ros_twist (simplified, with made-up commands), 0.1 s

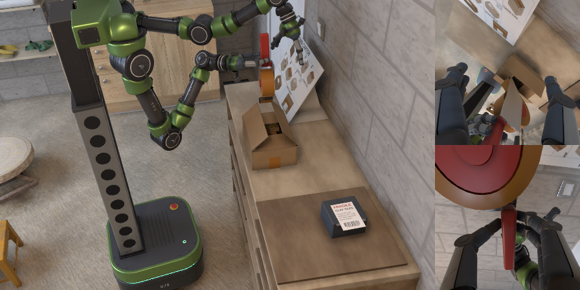R 587 -201 407, 99 -17 -1, 17 97 -19, 16, tips 0 -16 144, 12 18 146, -12 17 147. L 698 -166 392, 2 19 -98, 39 -91 -17, 126, tips 0 75 146, 12 -74 147, -12 -74 146. Base. Camera 37 -1640 1193, 18 77 -61, 96 -28 -8

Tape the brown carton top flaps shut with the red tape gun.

right_twist: {linear: {x: -0.047, y: -0.295, z: -0.035}, angular: {x: 0.56, y: -0.11, z: 0.00}}
right_gripper: {position: 0.001}
right_thumb: {thumb_x: 0.000, thumb_y: 0.000, thumb_z: 0.000}
right_index: {index_x: 0.000, index_y: 0.000, index_z: 0.000}
right_middle: {middle_x: 0.000, middle_y: 0.000, middle_z: 0.000}
left_twist: {linear: {x: -0.118, y: -0.069, z: -0.223}, angular: {x: -0.14, y: -0.03, z: 0.28}}
left_gripper: {position: 0.126}
left_thumb: {thumb_x: 0.000, thumb_y: 0.000, thumb_z: 0.000}
left_index: {index_x: 0.000, index_y: 0.000, index_z: 0.000}
left_middle: {middle_x: 0.000, middle_y: 0.000, middle_z: 0.000}
cmd_vel: {linear: {x: 0.000, y: 0.000}, angular: {z: 0.00}}
